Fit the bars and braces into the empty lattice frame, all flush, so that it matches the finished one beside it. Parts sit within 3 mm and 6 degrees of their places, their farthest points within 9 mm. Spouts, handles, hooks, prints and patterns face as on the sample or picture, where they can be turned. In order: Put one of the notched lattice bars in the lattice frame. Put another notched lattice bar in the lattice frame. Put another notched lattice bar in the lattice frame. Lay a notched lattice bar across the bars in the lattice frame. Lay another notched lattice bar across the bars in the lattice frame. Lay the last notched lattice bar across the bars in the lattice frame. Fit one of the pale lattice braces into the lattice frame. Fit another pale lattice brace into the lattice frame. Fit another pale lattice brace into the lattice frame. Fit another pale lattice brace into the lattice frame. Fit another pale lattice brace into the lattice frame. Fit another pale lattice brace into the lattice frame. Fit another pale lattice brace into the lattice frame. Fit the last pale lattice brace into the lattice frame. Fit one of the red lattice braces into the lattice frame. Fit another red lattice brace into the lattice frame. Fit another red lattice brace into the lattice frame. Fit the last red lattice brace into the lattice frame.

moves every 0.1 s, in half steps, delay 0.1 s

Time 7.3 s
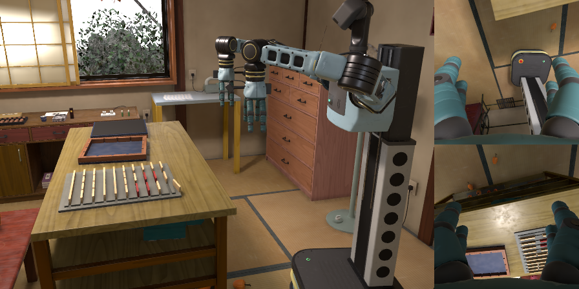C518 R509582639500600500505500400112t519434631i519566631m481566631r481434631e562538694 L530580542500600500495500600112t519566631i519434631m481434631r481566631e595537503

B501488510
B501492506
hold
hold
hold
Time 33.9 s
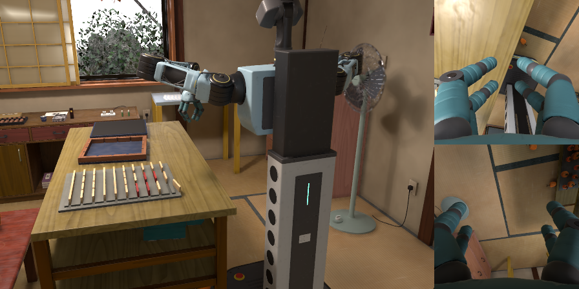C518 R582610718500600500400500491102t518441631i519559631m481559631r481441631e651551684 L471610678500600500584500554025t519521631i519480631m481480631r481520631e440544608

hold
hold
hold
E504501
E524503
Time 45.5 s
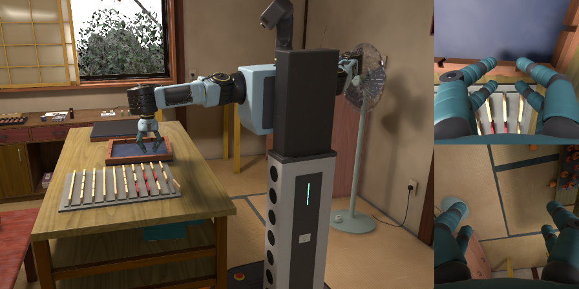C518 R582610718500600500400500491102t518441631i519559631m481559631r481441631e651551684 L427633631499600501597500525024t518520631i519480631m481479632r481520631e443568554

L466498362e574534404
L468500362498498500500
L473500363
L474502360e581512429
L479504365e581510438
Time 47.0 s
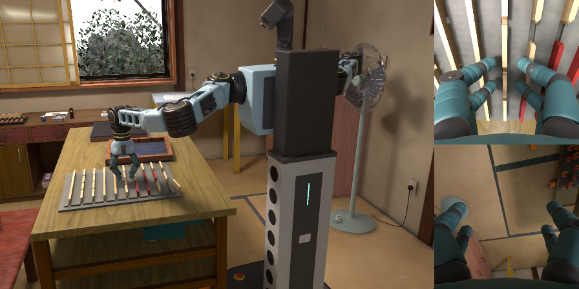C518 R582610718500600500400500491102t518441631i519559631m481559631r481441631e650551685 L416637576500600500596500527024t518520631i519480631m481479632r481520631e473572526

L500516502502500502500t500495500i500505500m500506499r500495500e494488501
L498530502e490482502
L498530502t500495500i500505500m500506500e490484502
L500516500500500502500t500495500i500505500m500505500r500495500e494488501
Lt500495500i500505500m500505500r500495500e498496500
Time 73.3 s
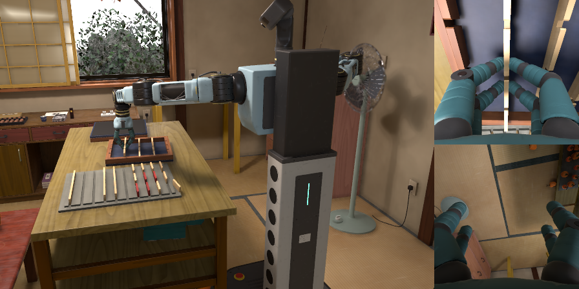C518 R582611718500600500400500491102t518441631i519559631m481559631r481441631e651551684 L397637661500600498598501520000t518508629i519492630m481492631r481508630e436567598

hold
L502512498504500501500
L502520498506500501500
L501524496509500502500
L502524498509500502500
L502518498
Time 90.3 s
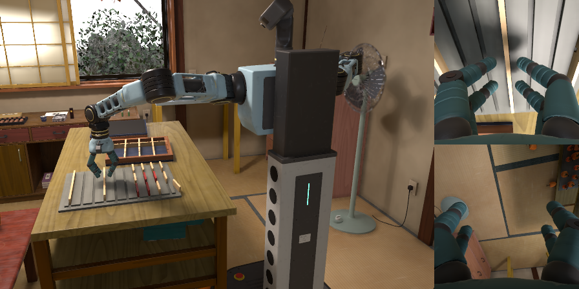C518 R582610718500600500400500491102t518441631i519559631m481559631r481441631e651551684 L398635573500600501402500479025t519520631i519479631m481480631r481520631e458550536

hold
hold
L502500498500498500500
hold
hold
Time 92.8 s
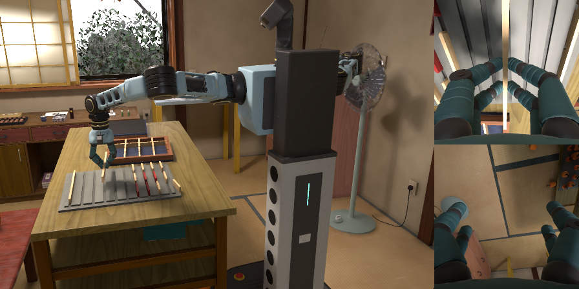C518 R582610718500600500400500491102t518441631i519559631m481559631r481441631e650551684 L399624578500600500401500483000t519506629i519491630m481490630r481506630e458547537

L516486593500546500500
L516492595500546500500e464518532
L516496595500546500500
L517498597500546500500
L517498597500546500500
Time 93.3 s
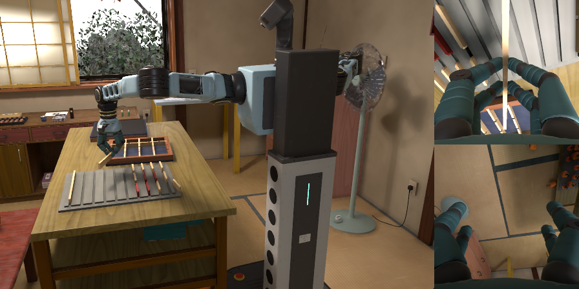C518 R582610718500600500400500491102t518441631i519559631m481559631r481441631e651551684 L401621598500600499401500516000t519506629i519491630m481490630r481506630e451550544

L517498597500546500500
L516498595500546500500
L516498595500546500500
L516498595502546502500
L516498595502546502500
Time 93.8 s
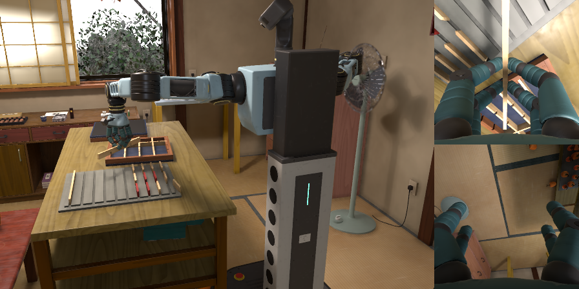C518 R582610718500600500400500491102t518441631i519559631m481559631r481441631e651551684 L404621618500600498412501548000t519506629i519491630m481490630r481506630e442555555

L518500594500546502500
L518498594500546500500t500474482i500542464m500540466
L516498595500546500500
L516498595500546500500
L517502597500546502500
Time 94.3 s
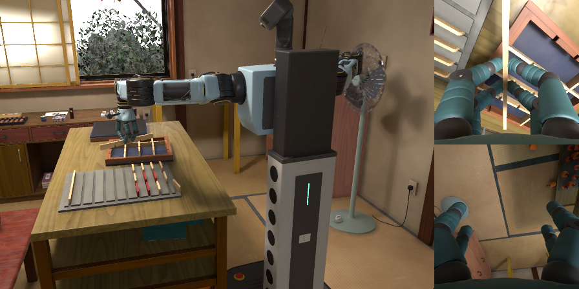C518 R582610718500600500400500491102t518441631i519559631m481559631r481441631e651551684 L407621638500600498433501574000t519506629i519491630m481490630r481506630e437562570

L516508595500546502500
L518522592500546502500
L516536585502546502500
L514544573502544502500e500520567
L510546557500542502500e502516559
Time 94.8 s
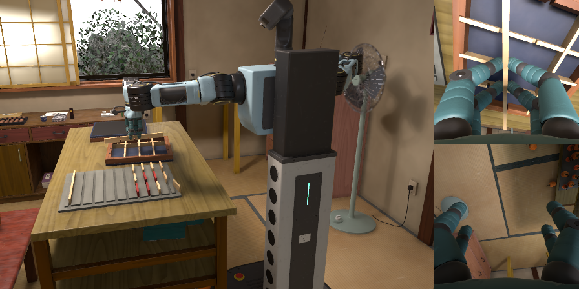C518 R582610718500600500400500491102t518441631i519559631m481559631r481441631e651551684 L410626657499600498461501592000t519506629i519491630m481490630r481506630e435568587

L508536539500534502500e504512538
L505526523500524502500
L504514509502514502500
hold
L502500500
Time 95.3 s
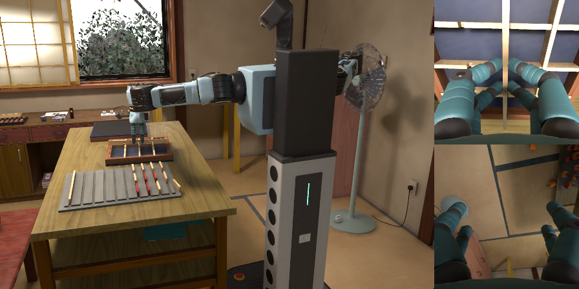C518 R582610718500600500400500491102t518441631i519559631m481559631r481441631e651551684 L411632664498600499480501598000t519506629i519491630m481490630r481506630e435570592

hold
hold
L500504500500498500500
L500508500500496500500
L502510500
L506508499
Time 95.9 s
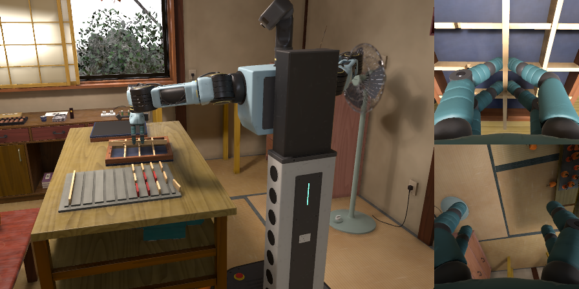C518 R582610718500600500400500491102t518441631i519559631m481559631r481441631e651551684 L411633665498600499480501598000t519506629i519491630m481490630r481506630e435570592

L508504500
L508504500
L506504499500500498500
L504506499501500496500
L500508498
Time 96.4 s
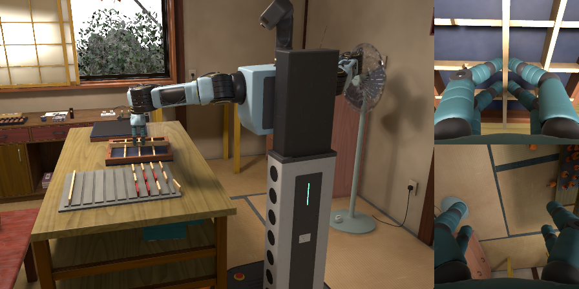C518 R582610718500600500400500491102t518441631i519559631m481559631r481441631e651551684 L412635665498600499479501598000t519506630i519491630m481490630r481506630e435571593

L500508498501500496500
L502512498t500474483m500541465
L502518498
L500518498
hold
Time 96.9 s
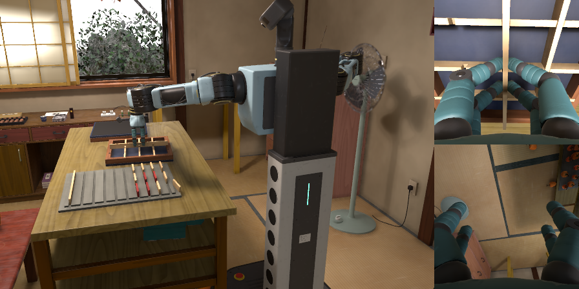C518 R582610718500600500400500491102t518441631i519559631m481559631r481441631e651551684 L412636665501600500479501598000t519506630i519491630m481491630r481506630e436571593

L500512500
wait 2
L502506500t500486493i500525486m500524486r500477486
L502502500t500501500i500500501m500501500r500501500
L502498500t500502500i500498500m500498500r500502500
L500492500t500504500i500496500m500496500r500504500
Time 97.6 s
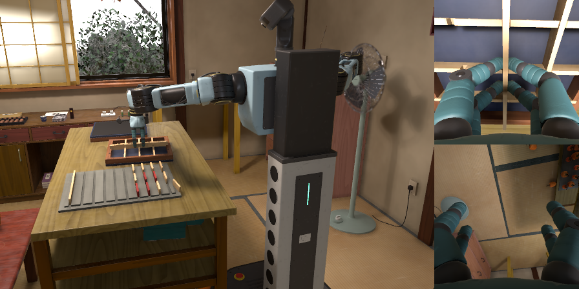C518 R582611718500600500400500491102t518441631i519559631m481559631r481441631e651551684 L412636665501600499479501598003t519508630i519489631m481489631r481508631e436571593

L501480504502500502500t500510500i500491499m500490500r500511500
L500468508504500501500t500511501i500490499m500489500r500512500
L499468515507500503500i500492500m500493500r500509500
L498476521509502502500i500498500m500499500
L498488521507502503500
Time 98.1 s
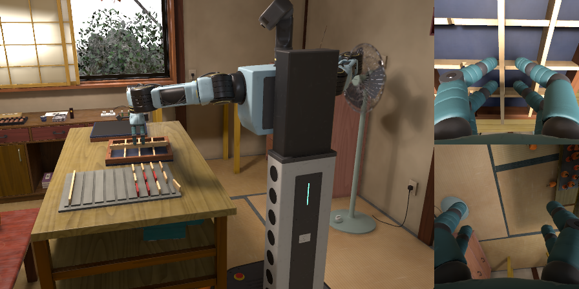C518 R582610718500600500400500491102t518441631i519559631m481559631r481441631e651551684 L412632667500600502479498598025t519519631i519479631m481478631r481519631e435570593

L497498517507500503500
L500514510
L501528504502500502500
L502536500
L502544500i500499501m500499501
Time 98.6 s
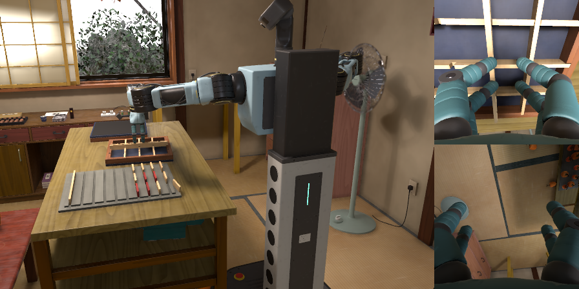C518 R582610718500600500400500491102t518441631i519559631m481559631r481441631e651551684 L411633670499600505480495598023t519520631i519481630m481482630r481520631e436571595

L500540500m500497502
Lm500496503
Li500497502m500494504
Li500496502m500494505
Lm500494504
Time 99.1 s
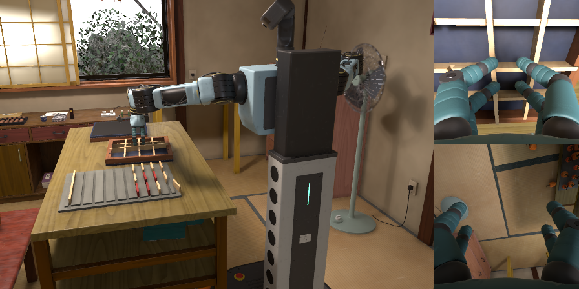C518 R582611718500600500400500491102t518441631i519559631m481559631r481441631e650551684 L411636669499600504480496598023t519520631i519481630m481482629r481520631e436572596

Li500497502m500494504
L500526500i500497502m500493504
L500532500m500493504
L500536500i500497502m500492504
Lm500492504
hold
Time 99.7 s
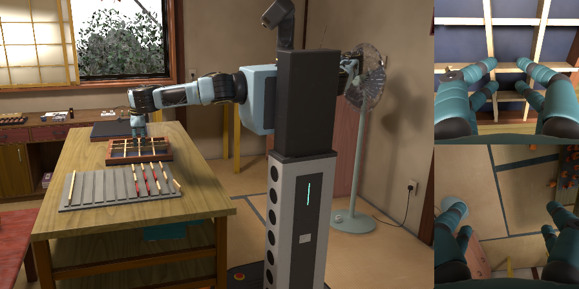C518 R583610718500600500400500491102t518441631i519559631m481559631r481441631e650551684 L411636669499600504480496598024t519520631i519480631m481481631r481520631e436572596

Li500496502
hold
Lm500491504
hold
L498536500m500490504
L498540500i500495503
hold
Lm500489504
Li500494503
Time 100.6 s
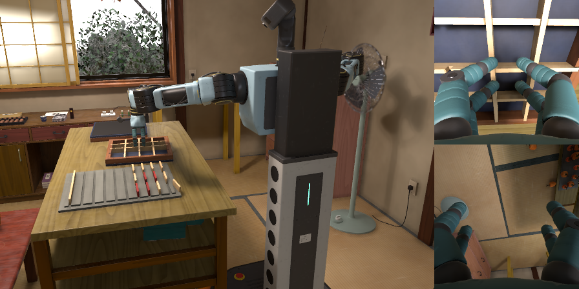C518 R583610717500600500400500491102t518441631i519559631m481559631r481441631e650551684 L411636669499600504480496598023t519520631i519481631m481482631r481520631e436573596

hold
Lm500488504
Li500493502
L498528502m500487504
L498508500
L498496500i500493503m500487504
L500492498
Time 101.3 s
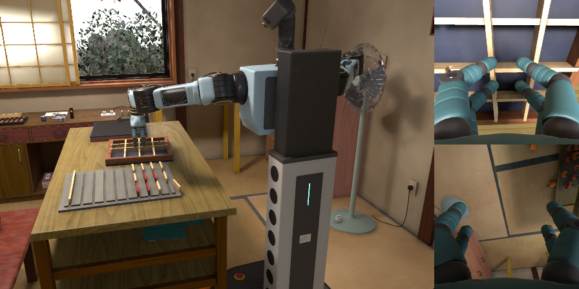C518 R582611718500600500400500491102t518441631i519559631m481559631r481441631e651551684 L411636670499600504480496598025t519520631i519479632m481479632r481520631e436572596

L498488492502498502500i500496501
L496484480502496502500i500499500m500492501
L490482463502488502500i500504498m500502498
L482484443500478500500i500505498m500508497
L473488422500466500500m500509497
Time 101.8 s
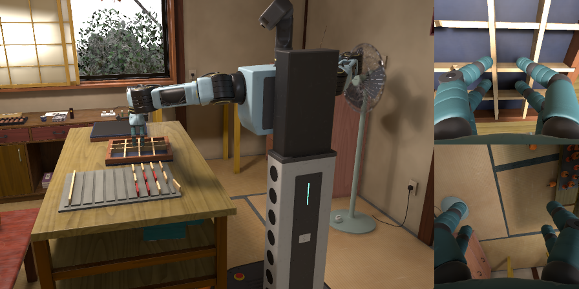C518 R582610718500600500400500491102t518441631i519559631m481559631r481441631e651551684 L410634667498600505476495597028t519520631i519476632m481472634r481520631e435570590

L465492405500458498500
L463496395498456498500m500504499
L462498389498454498500
L462498389498454498500
L460498390498454498500
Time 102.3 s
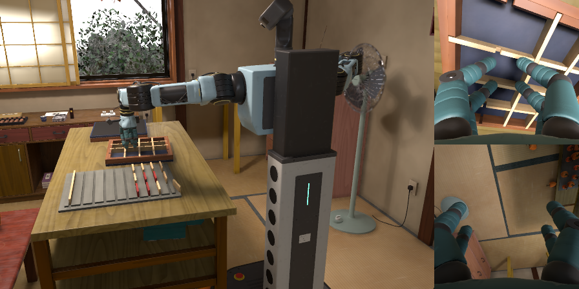C518 R582610718500600500400500491102t518441631i519559631m481559631r481441631e651551684 L402632647498600504448496586025t519520631i519479631m481479631r481520631e436564574

L460500390498454498500
L460500390498454498500
L462498389500454500500
L462498389500454500500
L462498388498454498500
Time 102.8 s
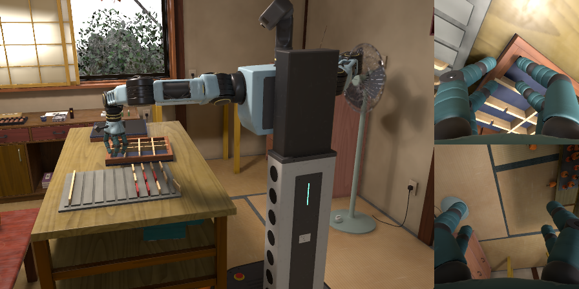C518 R582610718500600500400500491102t518441631i519559631m481559631r481441631e651551684 L394632624498600502423497564025t519520631i519479631m481480631r481520631e439557561

L460498388498454498500e518482461
L460498390498454498500
L460498390500456500500
L462498389500454498500
L462498389500454498500
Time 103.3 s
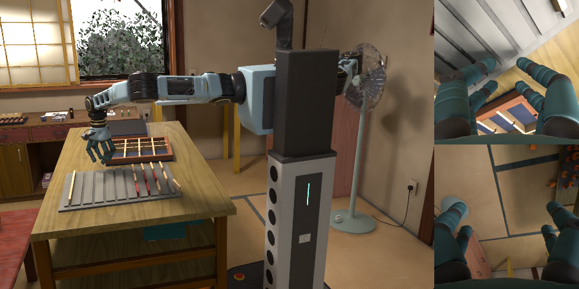C518 R582610718500600500400500491102t518441631i519559631m481559631r481441631e651551684 L385632601498600501407498535025t519520631i519479631m481480631r481520631e443553554

L462500389498454498500
L460500390498454500500
L462502391498454500500
L463504395500454500500
L468506407500456500500
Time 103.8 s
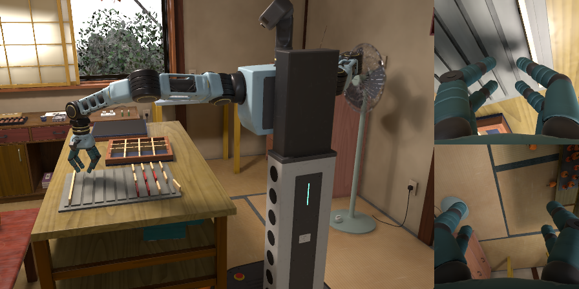C518 R582610718500600500400500491102t518441631i519559631m481559631r481441631e651551684 L377633578499600501400499503025t519520631i519479631m481480631r481520631e445552552

L473510422500458500500
L480514443498462500500
L488516462498470500500
L493512479498480500500
hold
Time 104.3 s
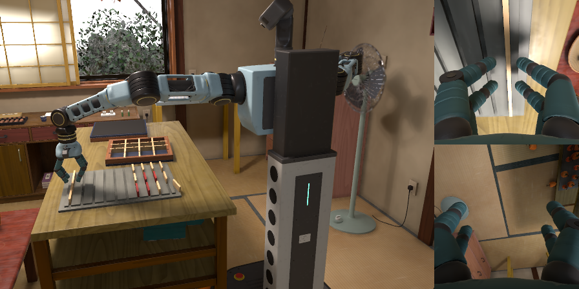C518 R582610718500600500400500491102t518441631i519559631m481559631r481441631e651551684 L372636564500600500403500475025t519520631i519479631m481480631r481520631e443555554

hold
hold
hold
L503516497t500496501i500506500m500505500r500496501
L503532497
L503530497t500495500i500506500m500505500r500496500
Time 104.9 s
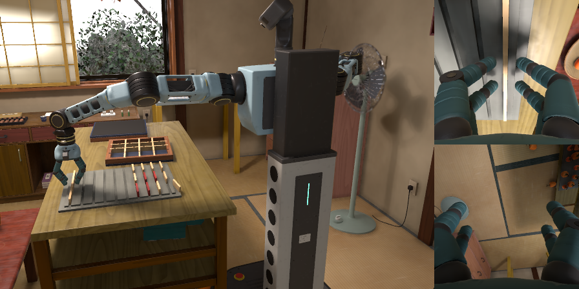C518 R582610718500600500400500491102t518441631i519559631m481559631r481441631e651551684 L371638564500600500404500473021t519518631i519482631m481482631r481519631e442556555

L502518500t500494500i500506500m500505500r500494500
Lt500494500i500506500m500505500r500494500
Lt500494500i500506500m500505500r500495500
Lt500499499i500506500m500505500r500494500
Li500503500m500505500r500494500
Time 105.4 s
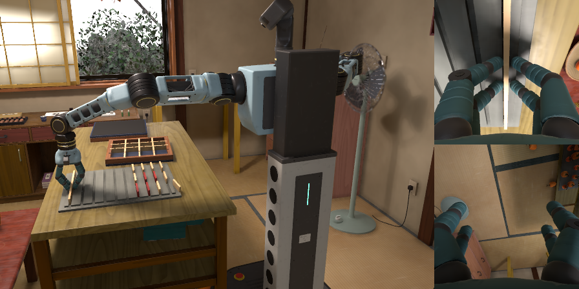C518 R582610718500600500400500491102t518441631i519559631m481559631r481441631e651551684 L371640564499600500404499473007t519513632i519489632m481489631r481511631e442557556

L504502499502500498500t500497499m500501500r500499500
Lt500491497i500510495m500509496r500490495
L502496500t500491497i500511495m500510495r500488495
L502486500t500492497i500513494m500512494r500488494
L502470500t500492497i500514493m500513494r500487494e506494489
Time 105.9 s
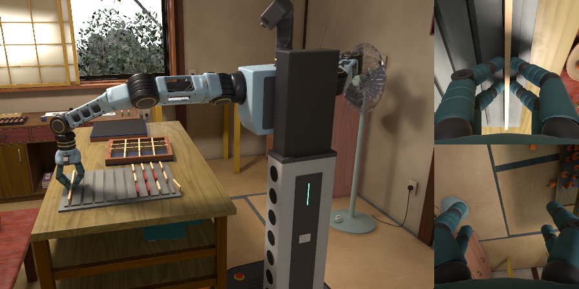C518 R582611718500600500400500491102t518441631i519559631m481559631r481441631e651551684 L371641564500600500404500473002t519509631i519491631m481491631r481509631e442557556

L504452499t500491496i500515492m500514493r500486493e508490482
L508434507500504500500i500517492m500515493r500485493
L512420516500506500500t500490495i500517491m500516491r500484492
L520424535500518500500t500489495i500518491m500517491r500483492
L527436551500528500500t500488495i500520490m500518490r500482491
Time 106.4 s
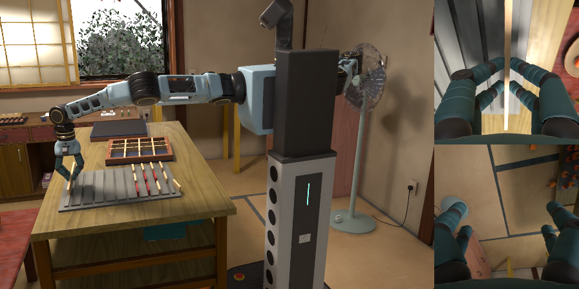C518 R582610718500600500400500491102t518441631i519559631m481559631r481441631e651551684 L372629565500600500403500475001t519509630i519492631m481492631r481509631e445552551

L537454570500538500500i500521489m500519490r500481490
L544470581500544500500t500487494i500522488m500520489r500480489
L547484586500546500500t500486493i500523487m500521488r500479488
L547492586500546500500t500485493i500524486m500523487r500478488
L547498586502546498500t500485492i500525485m500524486r500477487
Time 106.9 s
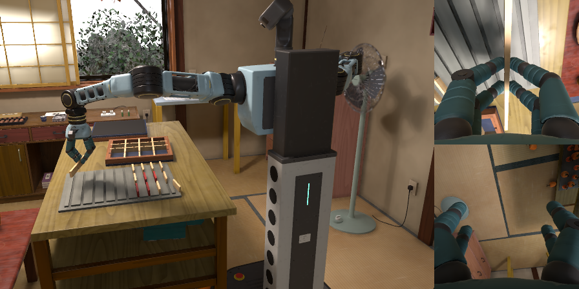C518 R582610718500600500400500491102t518441631i519559631m481559631r481441631e651551684 L380621581500600499400500503001t519509630i519492631m481492631r481508630e447548549

L545498588502546498500t500484492i500526484m500525485r500476486
L545498588500546500500t500483491i500527483m500526484r500475485
L547498588500546500500i500528482m500527483r500474484e490512512
L547498588500546500500t500482490i500529481m500528482r500473483e485520517
L547498588500546500500t500481490i500530480m500529481r500472483e486518519
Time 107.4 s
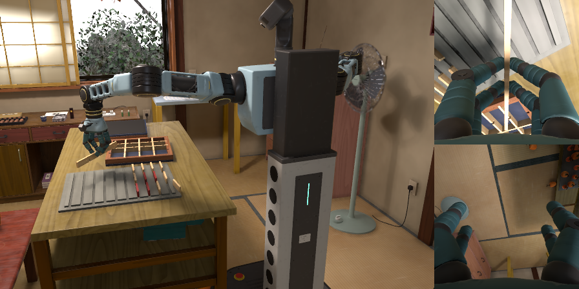C518 R582610718500600500400500491102t518441631i519559631m481559631r481441631e651551684 L389621599500600498406500535000t519508630i519492631m481492630r481508630e445550551

L545498586500546500500t500481489i500531479m500530480r500471482
L547498586500546500500t500480489i500532478m500531479r500470481
L547498588500546500500t500479488i500533477r500469480
L547498586500546500500i500534476m500532477r500469479
L547498586500546500500t500478487i500535474m500533476r500468478
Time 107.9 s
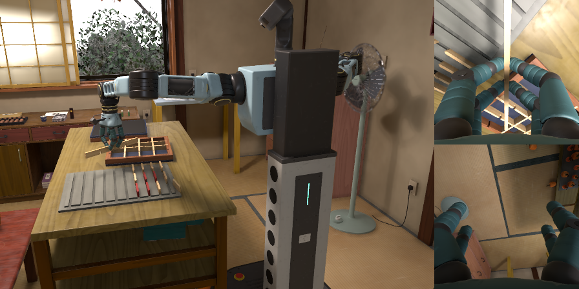C518 R582610718500600500400500491102t518441631i519559631m481559631r481441631e651551684 L398621618499600498423501564000t519508630i519492631m481492630r481508630e442554558

L547500586502546500500m500534475r500467477
L545502588502546500500t500477486i500536472m500535474r500466476
L547508586500546500500t500476485i500537471m500536473r500465475
L545520585500546500500i500538470m500536472r500465474
L543536579500546500500t500475485i500539469m500537471r500464473
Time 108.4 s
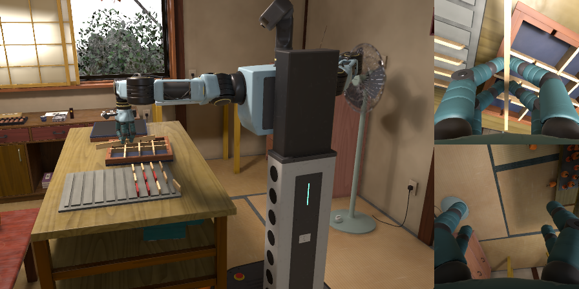C518 R582610718500600500400500491102t518441631i519559631m481559631r481441631e651551684 L408622636499600498449501586000t519508630i519492631m481492630r481508630e437560568

L537546568500546502500t500474484i500539468m500538470r500463472
L530546553502542502500t500474483i500540466m500539468r500462470
L522538536502534502500
L512526520500524500500t500473482i500541464m500540466r500461468
L508514510500514500500t500472481i500542463m500540465r500460467
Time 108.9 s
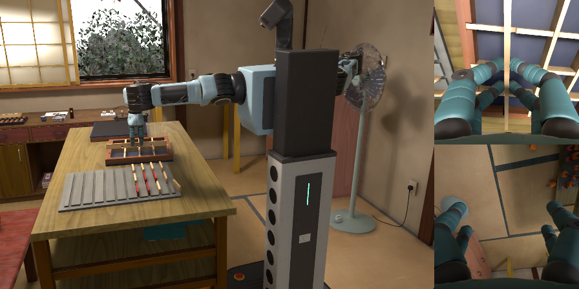C518 R582610718500600500400500491102t518441631i519559631m481559631r481441631e651551684 L414631648498600499477501597000t519508630i519492631m481492630r481508630e436566576

hold
hold
hold
L501504496502498502500
L503510493
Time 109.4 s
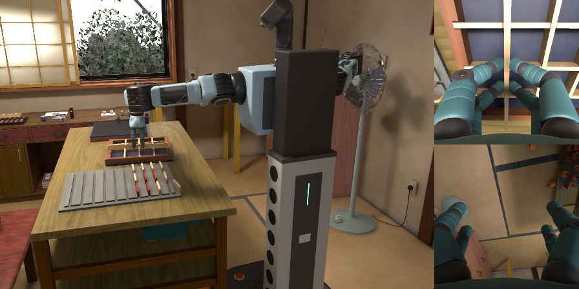C518 R582610718500600500400500491102t518441631i519559631m481559631r481441631e651551684 L414633649498600499481501598000t519508630i519492631m481492630r481508630e435567577

L503512495
L505510497
L506506499
L508504498
L506504499500500498500
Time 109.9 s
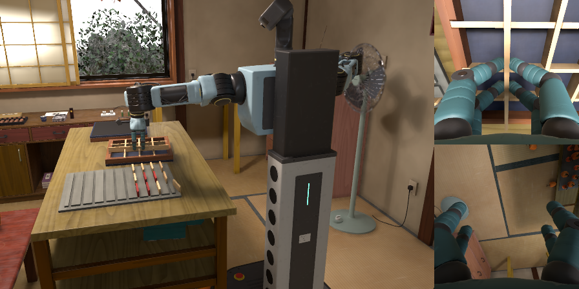C518 R582610718500600500400500491102t518441631i519559631m481559631r481441631e651551684 L415635649497600499480500598000t519508630i519492631m481492630r481508630e436567576

L504506499
L502506500501500496500
L502508500
L502514500
L504518499
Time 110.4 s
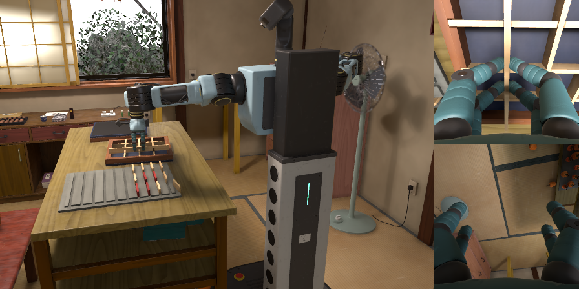C518 R582610718500600500400500491102t518441631i519559631m481559631r481441631e651551684 L415636649499600500480500598000t519508630i519492631m481492630r481508630e436567576

L503518497
hold
hold
L504504499
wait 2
L504514499499500504500
